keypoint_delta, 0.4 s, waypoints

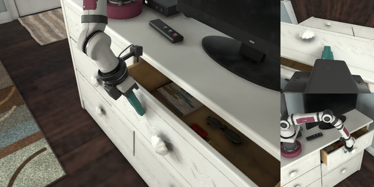R 9 487 470, 42 91 7, -59 21 78, 0. Camera 613, 1 67 74, 100 -2 0

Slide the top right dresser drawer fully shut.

R553506538518489512513491519
